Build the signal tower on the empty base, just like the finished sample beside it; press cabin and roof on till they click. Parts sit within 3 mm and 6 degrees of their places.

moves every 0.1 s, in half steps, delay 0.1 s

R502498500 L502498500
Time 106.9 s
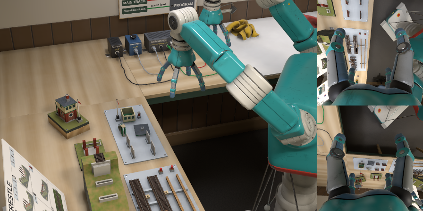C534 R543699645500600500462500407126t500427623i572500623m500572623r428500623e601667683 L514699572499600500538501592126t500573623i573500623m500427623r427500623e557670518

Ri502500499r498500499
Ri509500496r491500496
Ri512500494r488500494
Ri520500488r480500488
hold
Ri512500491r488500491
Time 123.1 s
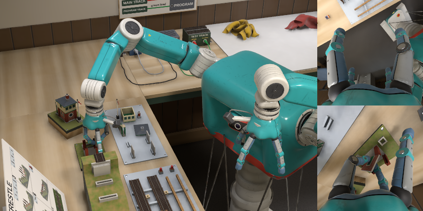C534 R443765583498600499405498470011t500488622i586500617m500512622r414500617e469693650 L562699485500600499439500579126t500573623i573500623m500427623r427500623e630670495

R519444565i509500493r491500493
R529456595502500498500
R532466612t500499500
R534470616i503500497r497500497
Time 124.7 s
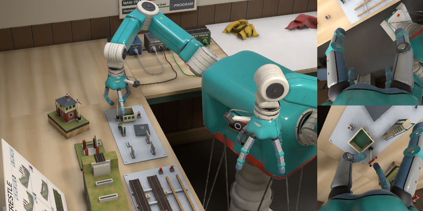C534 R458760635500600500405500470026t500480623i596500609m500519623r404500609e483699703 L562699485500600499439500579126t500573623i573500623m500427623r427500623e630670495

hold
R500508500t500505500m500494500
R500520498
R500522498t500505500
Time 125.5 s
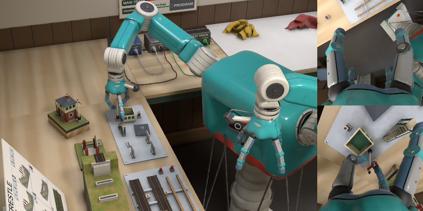C534 R458765635500600500405500470009t500489623i596500609m500511623r404500609e482699702 L562699485500600499439500579126t500573623i573500623m500427623r427500623e630670495

Rt500505500m500494500
Rt500505500m500494500
Rm500497499
Rt500503498i499500501m500494496r501500501
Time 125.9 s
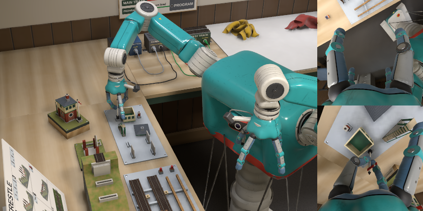C534 R458765635500600500405500470001t500493624i596500609m500507625r404500609e482699702 L562699485500600499439500579126t500573623i573500623m500427623r427500623e630670495

Rt500506495i496500504m500488492r504500504
Rt500509494i495500504m500485490r505500504
R500486500i495500504r505500504
R500472498i495500504m500487492r505500504
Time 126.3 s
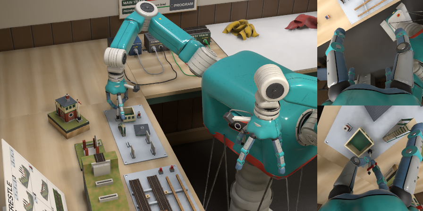C534 R458764635500600500405500470000t500494623i592500612m500505623r408500612e482699702 L562699485500600499439500579126t500573623i573500623m500427623r427500623e630670495

R499456488i495500504r505500504
R496446470i494500504r506500504e495472474
R491450436e481456439
R485464405i495500503r505500503e471450409
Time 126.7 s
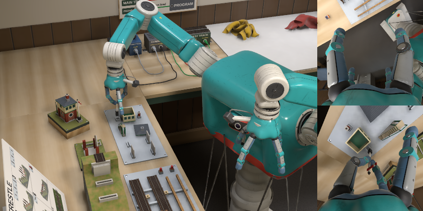C534 R457755630500600500405500470000t500494623i586500616m500505623r414500616e481694696 L562699485500600499439500579126t500573623i573500623m500427623r427500623e630670495

R480476387i494500503m500488493r506500503
R480480383
R482482383i495500503r505500503
R482482385i495500503r505500503
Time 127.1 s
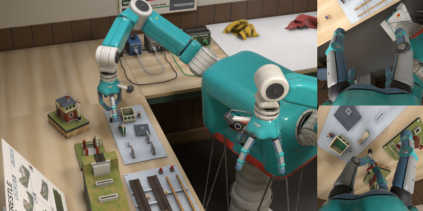C534 R453750606500600501405500470000t500494623i580500619m500506623r420500619e474686671 L562699485500600499439500579126t500573623i573500623m500427623r427500623e630670495

R482482385e492492382
R482486387500498500500e498500382
R483500399e498514394
R486518419e500524414
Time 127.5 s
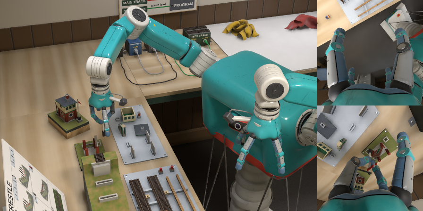C534 R449748581500600501405501469000t500494623i576500622m500506623r424500622e473687646 L562699485500600499439500579126t500573623i573500623m500427623r427500623e630670495

R491534448
R497544476
R500540494
R502528500
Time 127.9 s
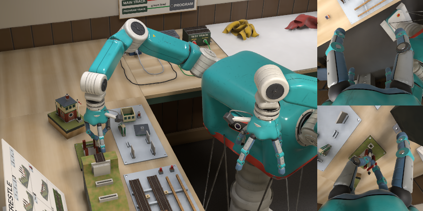C534 R447756571500600501405501469000t500494623i576500622m500506623r424500622e472692638 L562699485500600499439500579126t500573623i573500623m500427623r427500623e630670495

R502512502
hold
hold
hold
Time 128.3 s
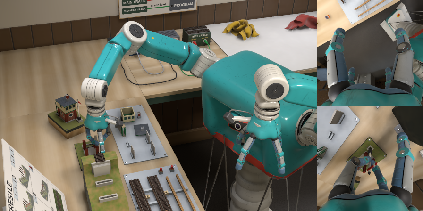C534 R447759571500600501405500469000t500494623i576500622m500506623r424500622e472693638 L562699485500600499439500579126t500573623i573500623m500427623r427500623e630670495

hold
hold
hold
R500498500
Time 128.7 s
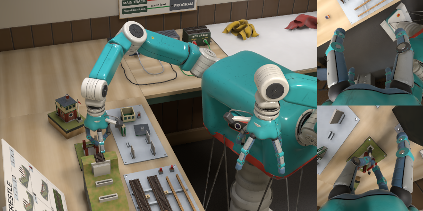C534 R447759571500600501405500469000t500494623i576500622m500506623r424500622e472693638 L562699485500600499439500579126t500573623i573500623m500427623r427500623e630670495

R500502500500500498500
R500506500
R500506500500500498500
R502504500
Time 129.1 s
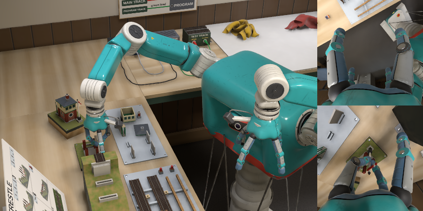C534 R446760571501600501405501469000t500494623i576500622m500506623r424500622e471694637 L562699485500600499439500579126t500573623i573500623m500427623r427500623e630670495

R502504500
R502506500
R502508502
R502508502t500510494i501500499r499500499
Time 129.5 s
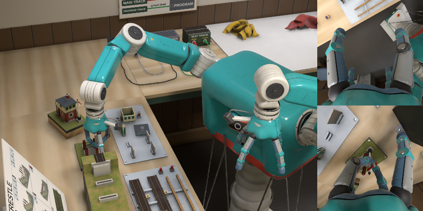C534 R446762571502600501405502469000t500494623i576500622m500506623r424500622e471695637 L562699485500600499439500579126t500573623i573500623m500427623r427500623e630670495

R500506502
hold
Ri499500500r501500500
hold
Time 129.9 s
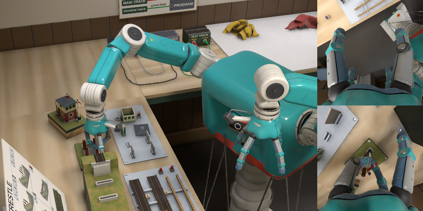C534 R446763571502600501405502469000t500494623i577500621m500506623r423500621e471695637 L562699485500600499439500579126t500573623i573500623m500427623r427500623e630670495

hold
Rt500505497m500493496
R502496502t500501500i501500500m500499500r499500500
R502494500t500499500m500501500
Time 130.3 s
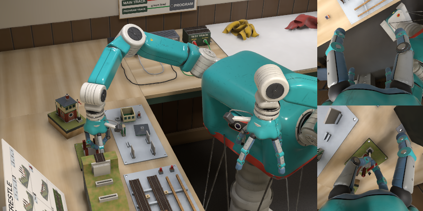C534 R446763571502600501405502469000t500494623i575500622m500506623r425500622e471695637 L562699485500600499439500579126t500573623i573500623m500427623r427500623e630670495

R500492500t500497500m500502500
R500482500t500496499m500503499
R502466502t500493499i505500498m500508499r495500498
R502446502t500491500i511500494m500510500r489500494e512476501
